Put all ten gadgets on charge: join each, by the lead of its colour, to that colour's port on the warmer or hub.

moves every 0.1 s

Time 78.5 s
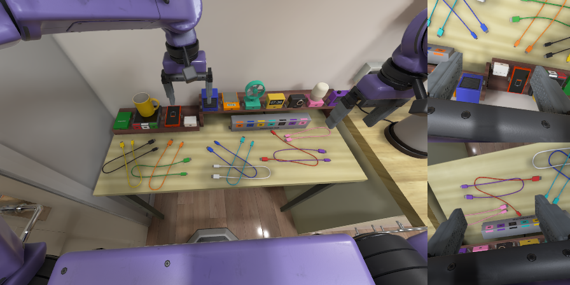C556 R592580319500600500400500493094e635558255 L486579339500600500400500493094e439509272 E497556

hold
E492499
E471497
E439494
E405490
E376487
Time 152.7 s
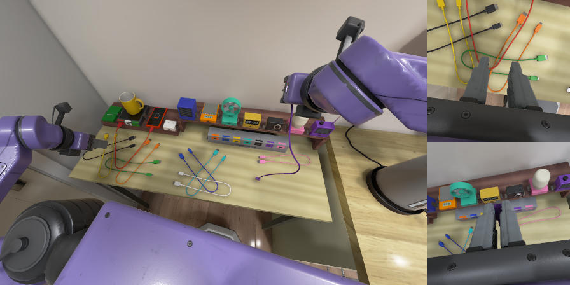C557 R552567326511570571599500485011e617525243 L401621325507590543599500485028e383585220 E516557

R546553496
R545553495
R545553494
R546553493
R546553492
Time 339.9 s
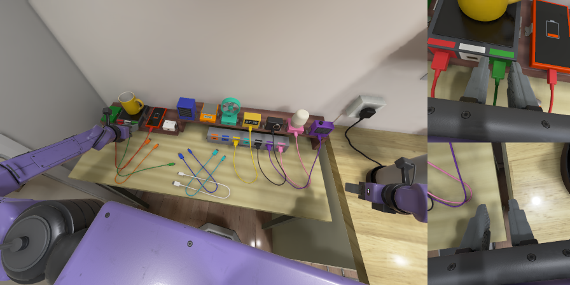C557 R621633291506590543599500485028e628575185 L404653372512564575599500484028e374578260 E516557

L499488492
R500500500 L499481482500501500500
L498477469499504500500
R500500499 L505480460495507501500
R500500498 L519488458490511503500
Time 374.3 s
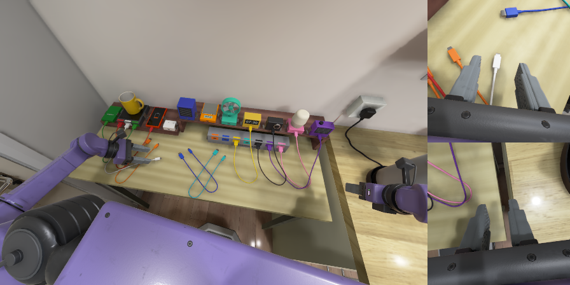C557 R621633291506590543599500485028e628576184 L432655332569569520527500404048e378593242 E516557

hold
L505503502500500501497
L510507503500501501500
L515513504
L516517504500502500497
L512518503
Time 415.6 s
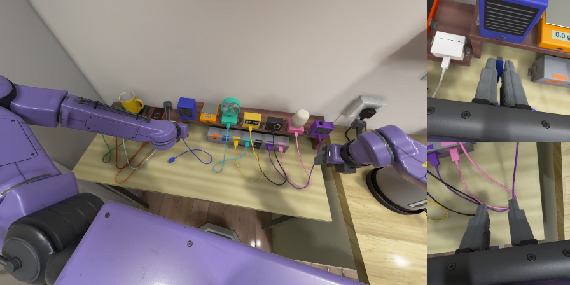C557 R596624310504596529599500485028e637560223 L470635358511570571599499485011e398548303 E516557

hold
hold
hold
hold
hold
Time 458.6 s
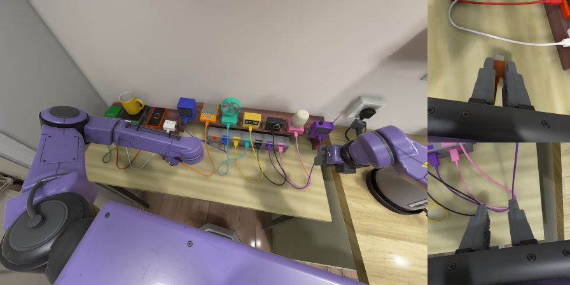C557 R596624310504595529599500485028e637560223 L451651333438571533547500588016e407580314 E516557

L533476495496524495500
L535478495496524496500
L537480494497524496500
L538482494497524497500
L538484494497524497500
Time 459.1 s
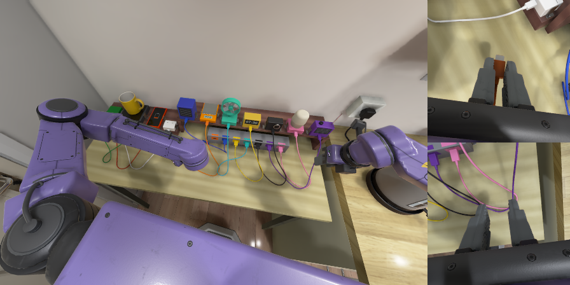C557 R596624310504595529599500485028e636560223 L465643331456576548574500567016e409576315 E516557

L539486495497524498500
L540488496498524498500
L540490497498525499500
L541493500500525499500
L541497502500525500500e516506506
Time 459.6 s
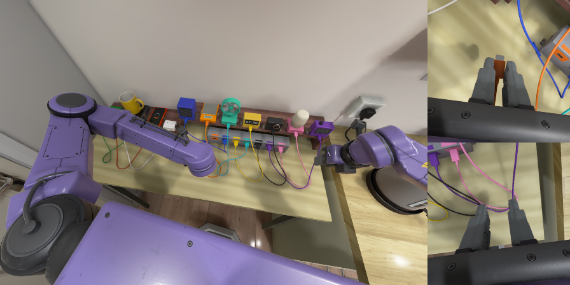C557 R596624310504595529599500485028e636560223 L482638330476578558592500538016e416575319 E516557

L541501504502524500500
L541504506503524500500
L540508510505524500500
L538512512506524500500
L533519517509523500500
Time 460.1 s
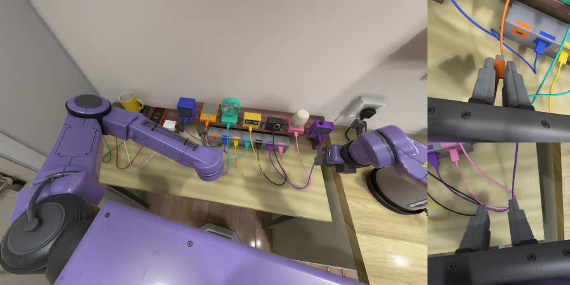C557 R596624310504595529599500485028e636560223 L498641333496574567600500505016e422578321 E516557

L527525522510521499500
L517530526511517499500
L507531526510513499500
L499527522
L495520516
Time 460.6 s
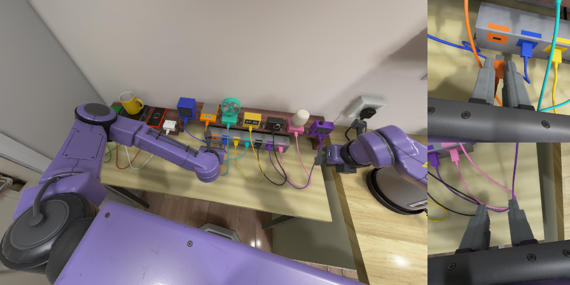C557 R596624310504595529599500485028e637560223 L504652343511565575599500485016e422584320 E516557

L495512510
L496507505
hold
L499502501
hold
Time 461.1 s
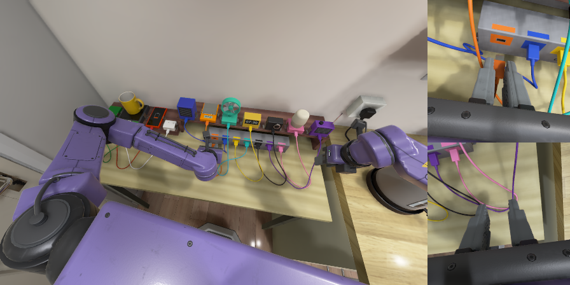C557 R596624310504595529599500485028e636560223 L502654345511565575599500485016e421585319 E516557

hold
hold
L500500504
L501500508
L501500511
L501500512
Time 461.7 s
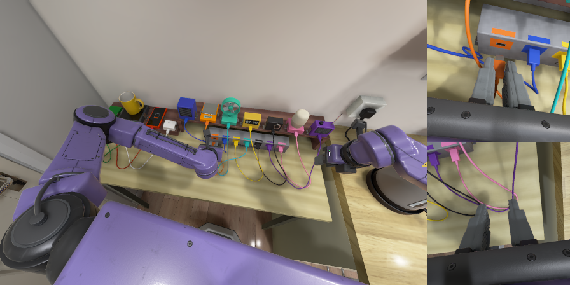C557 R596624310504595529599500485028e636560223 L503655347511565575599500485016e421585319 E516557

L501500511
L501499509
L501500507
L501500506501500499500
L501500507
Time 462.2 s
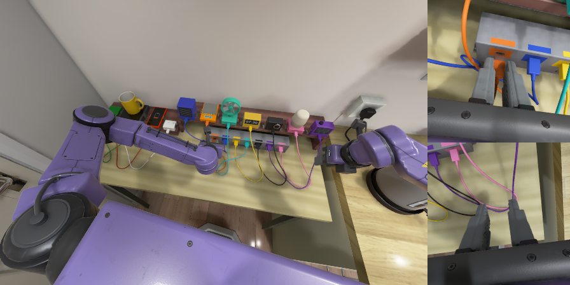C557 R596624310504595529599500485028e636560223 L503655351512565575599500485016e420585319 E516557

L501500507
L501500510502500500500
L502499513
L502499517
L503499519502500500500
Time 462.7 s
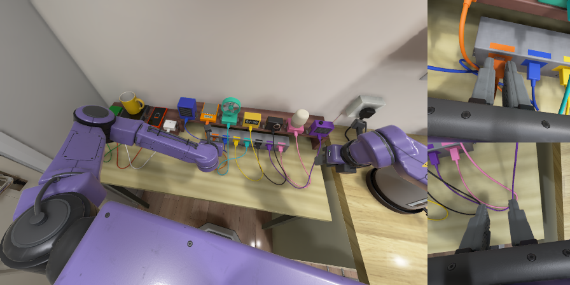C556 R596623311504595530599500485028e637560224 L504655354512565575599500485016e421586320 E516557

L503500519505500499500
R500501503 L503500517507500498500
hold
L502500516506500499500
L502500516505500499500
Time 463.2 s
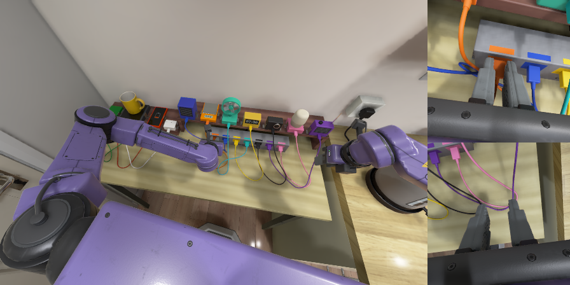C556 R596623311504595530599500485028e637560224 L504655355512562577599500484016e421586321 E516557

hold
hold
hold
R501502504499500500540 L501500508500500500500
R501502504499500500540 L500500502497500500500
R501502504500500500540 L500500500497500501500
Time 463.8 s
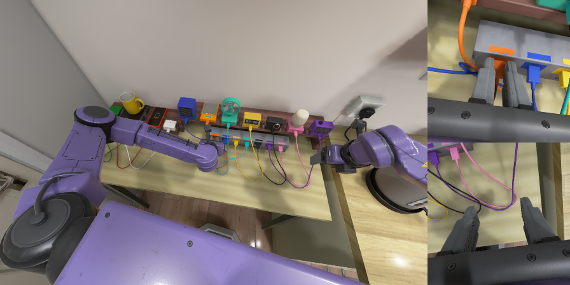C556 R596623311504595529599500485068e637560224 L504655355512563577599500485016e421586320 E516557

R500501503500500500526 L500500500498500500512
hold
hold
hold
L499498499
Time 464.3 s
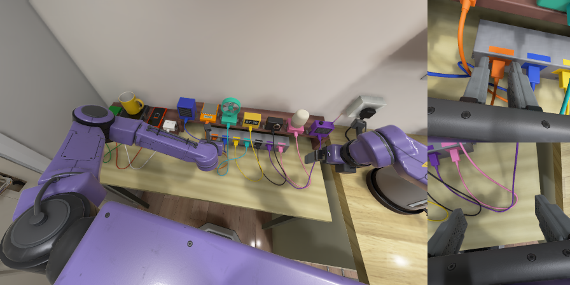C557 R596624310504595529599500485094e636560223 L503655354512565575599499485028e420585319 E516557

L499492496
L498483491499500501500
L498472484495500501500
L496463478490500502500
L492457474484500503500e482477496
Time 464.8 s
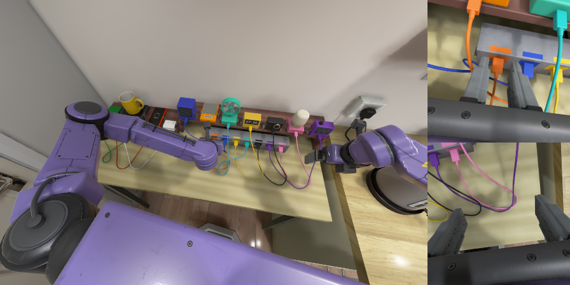C557 R596624310504596529599500485094e636560223 L503647349512568573599500485028e418581319 E516557

L485454472480500504500
L472456475478500504500
L459460481478500503500
L447467488479500503500
L439473494481500503500
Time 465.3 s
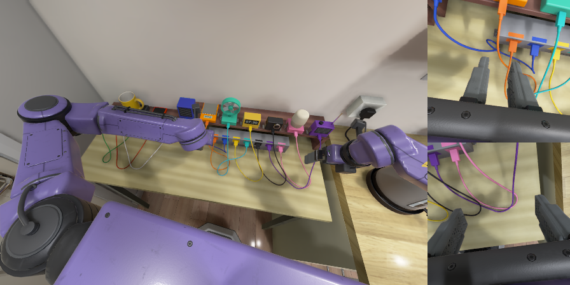C557 R596624310504596529599500485094e636560223 L491630340508586551599500485028e403571312 E516557

L435478497484500503500
L434481499486500502500
L433483499488500502500
L432486499491500502500
L431489499494500501500
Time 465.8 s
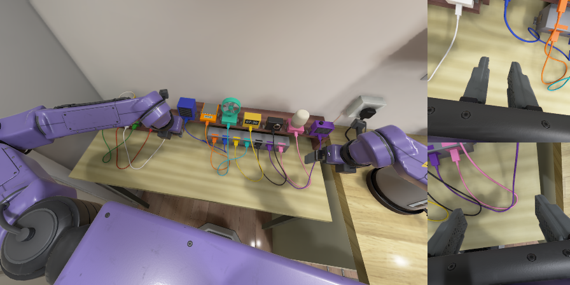C557 R596624310504595529599500485094e636560223 L464622339506594533599500484028e383568290 E516557

L431492499
L431495499
L431497498500499501500e481506434
L431497498501499501500e488504436
L431497498501499501540
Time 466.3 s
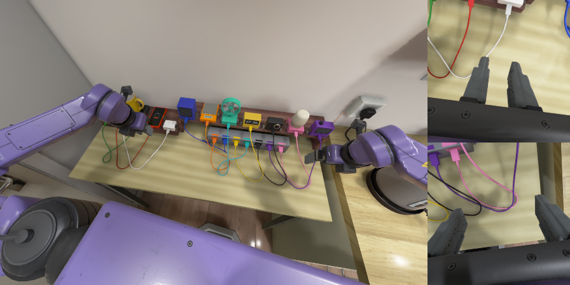C557 R596624310504595529599500485094e637560223 L437620339505595531599499485028e374571263 E516557

L430497498502500500540
L432497498502500500540
L440497498501500500526
L450498499501500500500
L463498500
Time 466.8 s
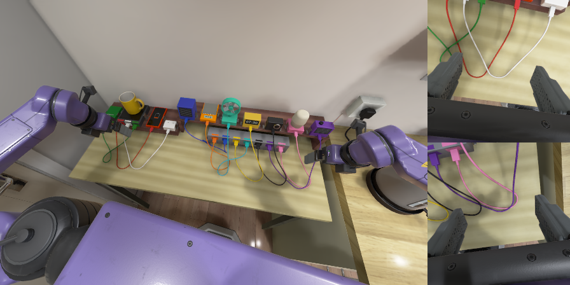C557 R596624310504595529599500485094e637560223 L411619338506594533599499484094e374573243 E516557

L474499500
L484499500
L491499500
hold
hold
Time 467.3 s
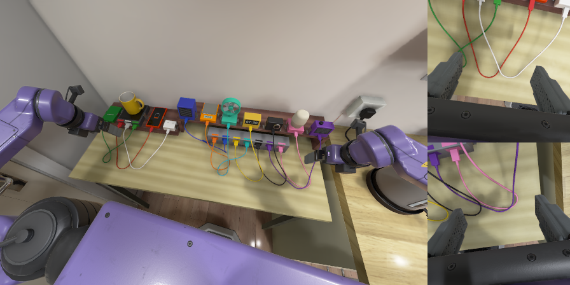C557 R596624310504595529599500485094e637560223 L403619338506594534599499484094e374573240 E516557

hold
hold
hold
hold
L501500499
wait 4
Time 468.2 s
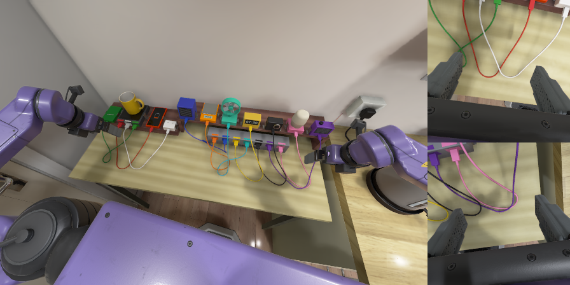C557 R596624310504595529599500485094e637560223 L403619338506594534599500485094e374573240 E516557

hold
hold
hold
hold
hold
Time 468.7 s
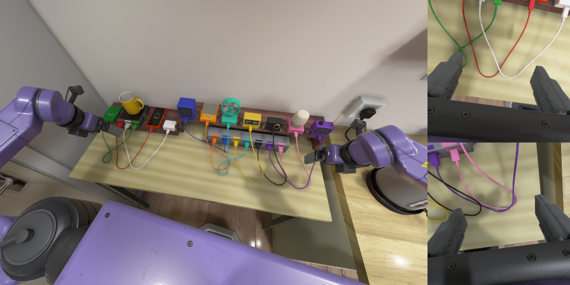C557 R596624310504595529599500485094e637560223 L403619338506594534599500485094e374573240 E516557

done
